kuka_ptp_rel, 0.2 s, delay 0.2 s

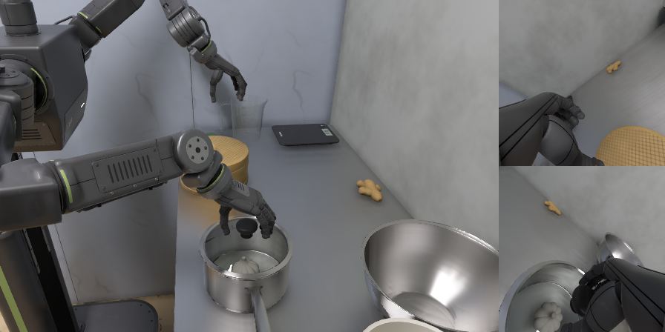R joints 77 83 -84 120 -121 55 -133, 487 -345 130, 2 2 -100, 100 0 2, 56, tips 12 5 104, 17 73 105, 3 74 106, -11 73 102, -23 75 91. L joints 131 24 -120 116 81 -69 101, 493 54 250, 0 0 -100, -98 -17 0, 60, tips 12 -3 104, 18 -75 105, 3 -75 106, -10 -76 102, -23 -75 91. Torso joints 789. Camera 405 -885 570, 14 86 -49, 99 -15 2

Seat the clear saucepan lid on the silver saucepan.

R: PTP_REL {A1 3.42, A2 0.89, A3 3.58, A4 1.62, A5 5.04, A6 5.48, A7 -2.00}
R: GRIP(79.5)
R: SET_thumb({thumb_x 0.9, thumb_y -8.6, thumb_z -1.0})
R: SET_index({index_x 0.0, index_y 6.8, index_z -0.4})
R: SET_middle({middle_x 0.0, middle_y 9.4, middle_z 0.1})
R: SET_ring({ring_x 1.0, ring_y 6.9, ring_z 0.1})
R: SET_little({little_x -0.1, little_y 7.5, little_z -3.1})
L: GRIP(60.1)
